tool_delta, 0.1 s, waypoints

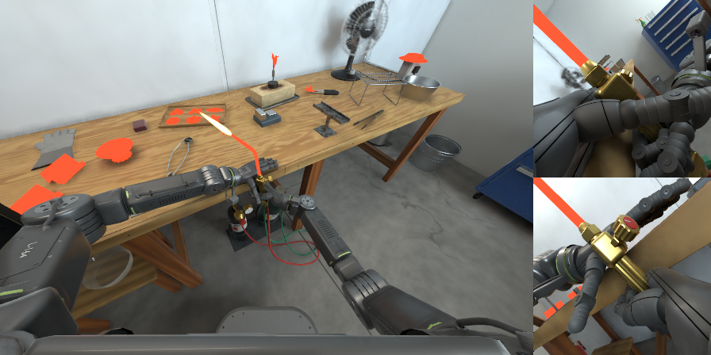R -63 514 361, -94 4 -35, -35 -17 92, 0, tips 20 54 91, 17 37 54, 4 35 55, -9 31 50, -17 30 47. L -20 501 426, 39 88 27, -71 47 -52, 81, tips 95 9 51, 23 -120 81, 4 -129 86, -15 -122 82, -33 -103 72. Base. Head 0 49. Camera 1240, 0 75 66, 100 0 0

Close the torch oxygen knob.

R493499501499501503500t501510493i500500498m500501500r499503498l500501496 L499512515499501499500t499501499i500500500m500500500r500500500l499502501 B500500500
